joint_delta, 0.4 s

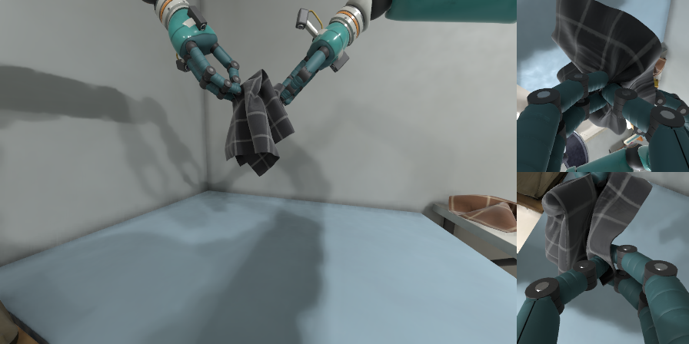R joints 103 66 -50 86 119 -77 48, 560 -96 305, 11 67 -73, 99 -3 11, 0, tips 0 -3 144, 12 3 147, -12 0 146. L joints 118 55 -66 77 -56 76 0, 558 11 310, 1 -62 -78, 61 -62 50, 0, tips 0 8 146, 12 -3 147, -12 -3 148. Torso joints 424. Base. Head -5 8. Camera 194 -8 197, 99 -9 -14, -9 -100 0

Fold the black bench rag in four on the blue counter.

R594483464480436410532501t500526482i500476486m500479487 L437534528554545402581500t500470481i500523487m500525485 B500500500
